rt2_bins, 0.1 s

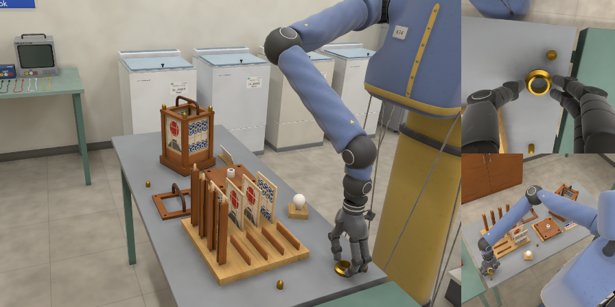R 588 283 833, 0 5 -100, 8 100 5, 48, tips 0 -36 177, 15 35 178, -15 35 178. Base. Camera 1362 958 1620, -43 -80 -42, -89 46 4

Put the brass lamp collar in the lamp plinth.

0 128 128 128 128 128 128 178 128 130 128 128 126 128 128 126 128 128 128 128
